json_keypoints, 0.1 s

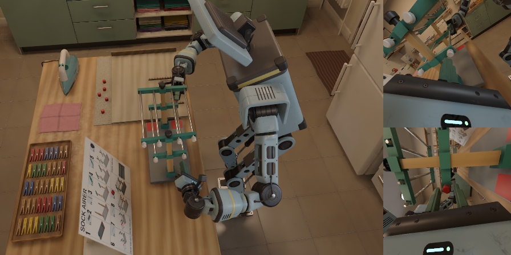R 392 -20 158, 15 99 3, 17 0 -99, 32. L 396 352 158, 11 -99 -7, -65 -2 -76, 0. Base. Camera 478 1202 1384, -9 -65 -76, -99 11 2
{"right": {"points": [374.7, -138.4, 154.8, 388.0, -19.9, 184.0, 396.9, -19.7, 132.7]}, "left": {"points": [382.7, 470.9, 166.1, 389.2, 351.7, 150.6, 402.1, 352.1, 165.9]}, "base": [0.0, 0.0, 0.000]}

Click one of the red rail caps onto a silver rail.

{"right": {"points": [374.3, -162.8, 154.3, 387.7, -43.9, 182.1, 396.4, -44.3, 130.8]}, "left": {"points": [429.3, 480.0, 166.2, 435.7, 360.7, 150.7, 448.6, 361.1, 165.9]}, "base": [-0.1, 0.2, 0.000]}
